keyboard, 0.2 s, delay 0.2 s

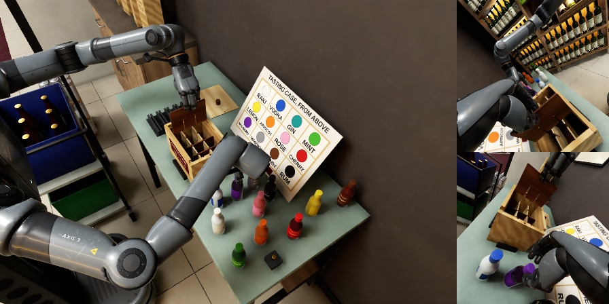R 23 773 547, 1 100 0, -20 1 98, 30, tips 17 24 124, 26 70 125, 6 70 124, -13 40 66. L -141 658 748, 4 100 -3, -46 4 89, 0, tips 17 -39 123, 24 -55 124, 6 -53 124, -14 -42 57. Base. Camera 911, 0 77 64, 100 1 0

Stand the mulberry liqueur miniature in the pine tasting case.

R> x13 thumb 0 2 0 index 0 -3 0 middle 0 -3 0 L> f22
